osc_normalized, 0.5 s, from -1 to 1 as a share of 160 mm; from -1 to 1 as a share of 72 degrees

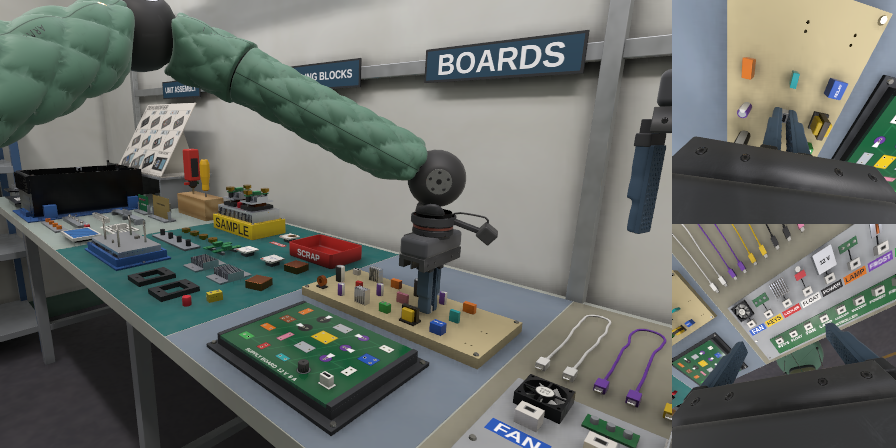R 740 8 231, 0 0 -100, 0 -100 0, 110. L 786 378 19, 0 0 -100, -96 -29 0, 8. Camera 332 -116 308, 48 85 -23, 87 -49 1

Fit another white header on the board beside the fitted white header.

[0.000, 0.000, 0.000, 0.000, 0.000, 0.000, -1.00, -0.021, -0.011, 0.163, -0.002, 0.002, 0.024, 1.00]
